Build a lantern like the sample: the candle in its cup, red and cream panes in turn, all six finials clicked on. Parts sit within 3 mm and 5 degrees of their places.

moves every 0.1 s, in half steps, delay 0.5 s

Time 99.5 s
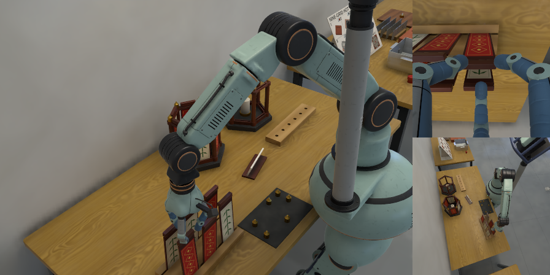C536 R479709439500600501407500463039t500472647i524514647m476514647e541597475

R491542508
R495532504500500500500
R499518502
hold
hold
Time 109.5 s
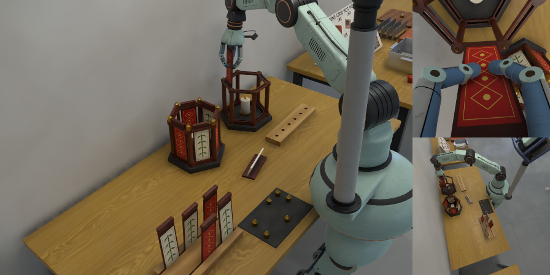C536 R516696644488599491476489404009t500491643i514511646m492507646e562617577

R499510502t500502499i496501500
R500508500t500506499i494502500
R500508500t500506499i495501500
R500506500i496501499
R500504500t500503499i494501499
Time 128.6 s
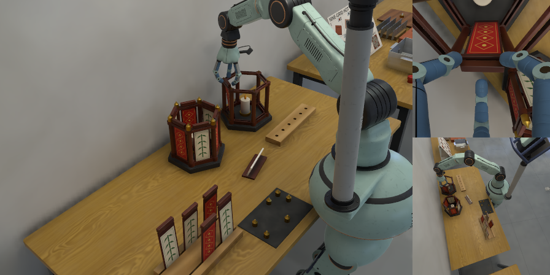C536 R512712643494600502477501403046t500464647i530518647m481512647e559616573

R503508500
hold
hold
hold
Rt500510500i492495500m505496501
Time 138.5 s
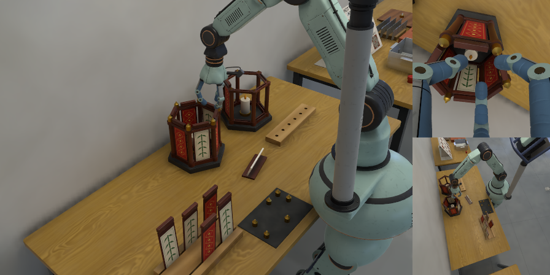C536 R496699575494600501447497415039t500472647i524514646m476514647e559584536

R474506391498516499500
R474506394498516499500
R474506394498516499500
R474508391498516499500
R474508391497516500500
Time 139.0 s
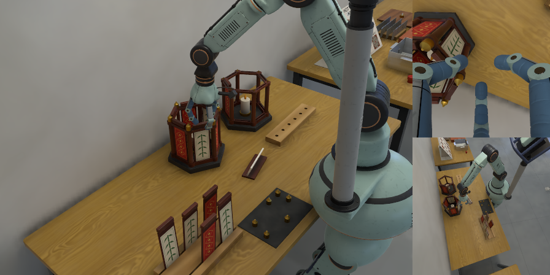C536 R489700546496600501435498424039t500472647i524514646m476514647e556582523

R473506393497516500500
R474508394498516499500
R474508394497514498500
R474510391497514498500
R473510393498516499500
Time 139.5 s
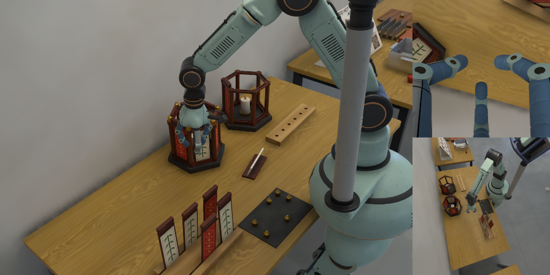C536 R482701516497600502424499435039t500472647i524514646m476514647e551583512

R473510393498516499500
R474512391498516499500
R474514394497514500500
R476514402497514500500
R481514421497512500500
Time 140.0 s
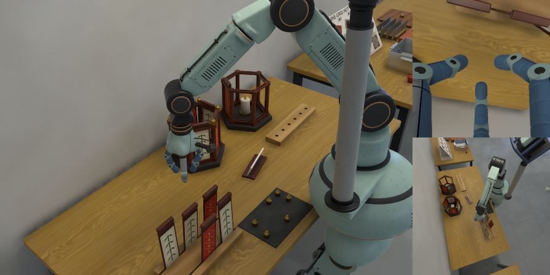C536 R475703487499600501416500446039t500472647i524514646m476514647e544588499

R485514446497508500500
R493508472
hold
R500500500500500500500
hold
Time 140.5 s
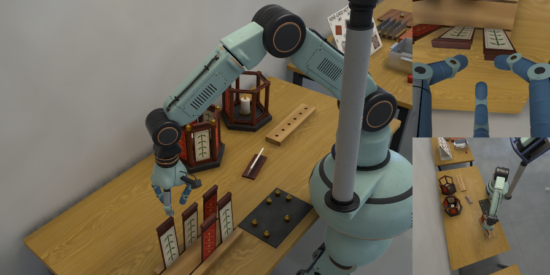C536 R467707458500600501409500459039t500472647i524514646m476514647e536598484

hold
R496512505
R490522510502502501500
R489532512
R490536510
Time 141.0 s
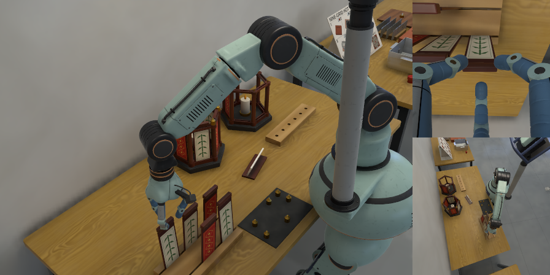C536 R466709450500600500407500463039t500472647i524514646m476514647e534602480

R495532506
R498524503
R500512500
R500506500
hold
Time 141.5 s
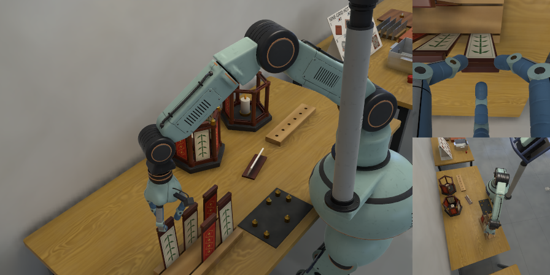C536 R464713452500600501407500463039t500472647i524514646m476514647e532604480

hold
Rt500507500i495497501m506496501
hold
Ri495497500m507496500
Rm509495498
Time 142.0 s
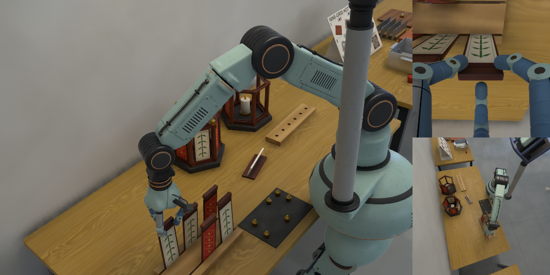C536 R463718453500600501407500463039t500472647i524514646m476514647e530607480

Rm509495498
Rm509495497
Rm509495497
Rm510495496
Ri498501500m509495496
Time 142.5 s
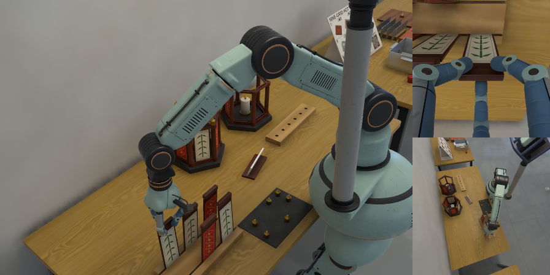C536 R463719453500600501407500463026t500479647i519511647m482510647e530607480

Rt500502499
Rt500503499i496502500
Rt500504498i495503499
R500498500i495503498
R500488500
R500472500
R500448500
R500426500
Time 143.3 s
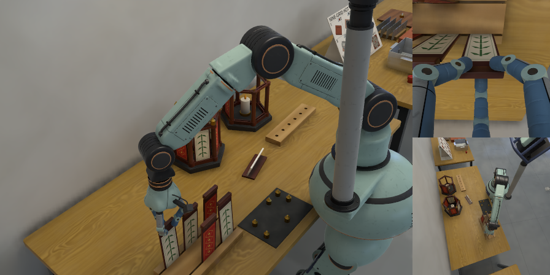C536 R463719453500600501407500464021t500478647i519510647m489506646e530607480

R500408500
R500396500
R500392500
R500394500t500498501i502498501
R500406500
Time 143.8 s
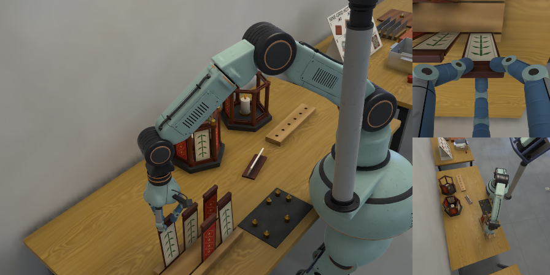C536 R463712453499600501407500463021t500480646i518511646m488507647e532604481

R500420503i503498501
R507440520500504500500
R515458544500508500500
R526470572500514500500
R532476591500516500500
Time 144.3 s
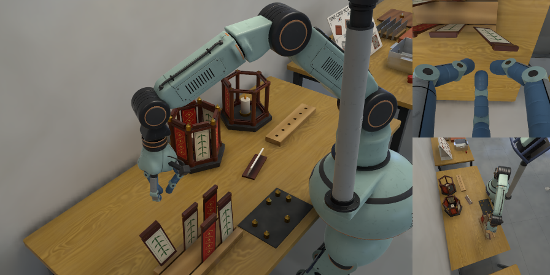C536 R463685453499600501407500464013t500481645i515512646m496502643e540594484

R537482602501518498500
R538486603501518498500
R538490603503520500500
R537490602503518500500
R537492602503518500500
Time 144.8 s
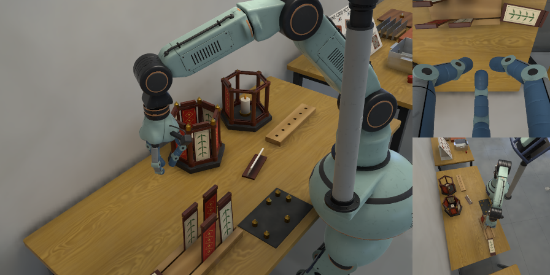C536 R467670462499600501405499469014t500479646i518510647m497502642e547587490

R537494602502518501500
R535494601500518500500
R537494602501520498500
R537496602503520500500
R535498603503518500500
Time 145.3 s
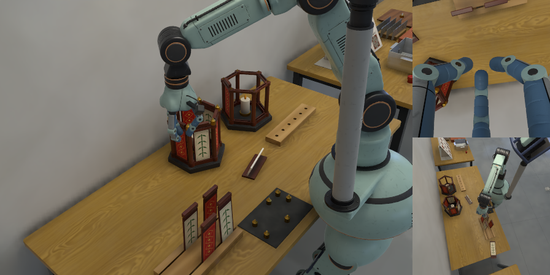C536 R477666489499600501401499486014t500479646i518510647m497502642e560578502

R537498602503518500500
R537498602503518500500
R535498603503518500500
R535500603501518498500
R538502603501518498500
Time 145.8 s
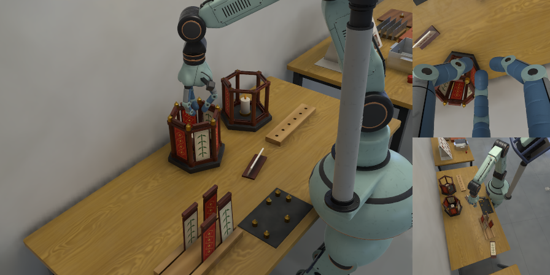C536 R487664517499600502400499504014t500479646i518510647m497502642e570573511

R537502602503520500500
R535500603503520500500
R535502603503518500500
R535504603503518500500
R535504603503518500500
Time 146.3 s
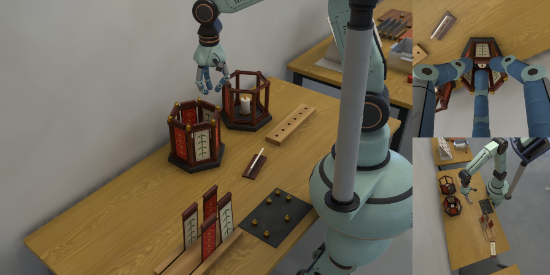C536 R497664545499600502402499520014t500479646i518510647m497502642e575572517

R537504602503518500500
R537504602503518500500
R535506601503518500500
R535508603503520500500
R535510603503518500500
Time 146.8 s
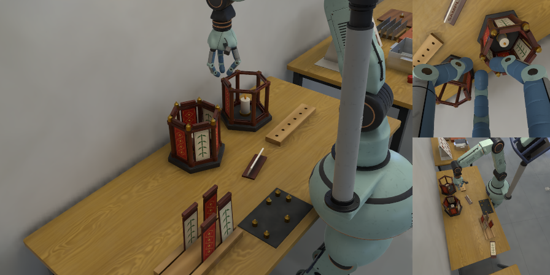C536 R507664574500600503407499537014t500479646i518510647m497502642e575573525

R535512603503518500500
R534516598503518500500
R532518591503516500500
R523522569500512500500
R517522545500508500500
